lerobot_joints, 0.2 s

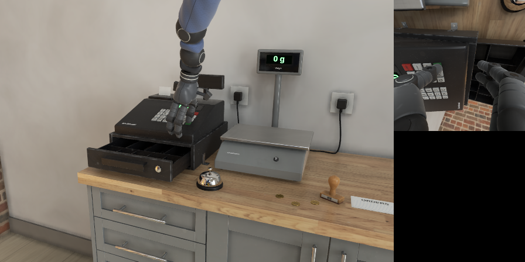R joints -57 135 13 79 -23 19 -4, 916 -678 162, 36 0 -93, -64 73 -24, 78, tips 0 -50 176, 15 50 178, -15 50 178. Torso joints 859. Camera -149 -296 446, 89 -37 -26, -38 -93 1
{"j1.pos": -57.0, "j2.pos": 134.8, "j3.pos": 12.8, "j4.pos": 78.6, "j5.pos": -22.7, "j6.pos": 18.8, "j7.pos": -3.7, "grip.pos": 51, "thumb_x.pos": 0.0, "thumb_y.pos": -50.4, "thumb_z.pos": 176.3, "index_x.pos": 15.2, "index_y.pos": 50.0, "index_z.pos": 178.1, "middle_x.pos": -15.2, "middle_y.pos": 50.4, "middle_z.pos": 178.2, "t1.pos": 859.4}

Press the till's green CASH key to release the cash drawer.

{"j1.pos": -57.7, "j2.pos": 134.9, "j3.pos": 13.1, "j4.pos": 77.7, "j5.pos": -22.6, "j6.pos": 20.1, "j7.pos": -3.6, "grip.pos": 53, "thumb_x.pos": 0.0, "thumb_y.pos": -52.8, "thumb_z.pos": 177.1, "index_x.pos": 15.2, "index_y.pos": 50.4, "index_z.pos": 178.2, "middle_x.pos": -15.2, "middle_y.pos": 51.0, "middle_z.pos": 178.2, "t1.pos": 858.9}
